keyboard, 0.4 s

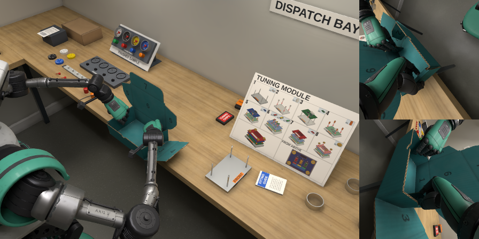R -96 965 925, 33 86 38, -50 -18 84, 0, tips 15 43 124, 16 54 126, 7 45 63, -10 43 56, -22 42 51. L -268 962 1031, 4 90 44, -70 -29 65, 3, tips 15 -34 123, 16 -61 125, 6 -44 67, -10 -41 60, -21 -40 54. Base. Camera 1886, 0 68 73, 100 0 0

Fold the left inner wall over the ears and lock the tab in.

R> d1 r6 index 1 0 -1 L> r3 s1 k1 l1 thumb -1 12 3 index -2 -14 4 middle 0 0 1 ring 0 0 1 little -1 0 1
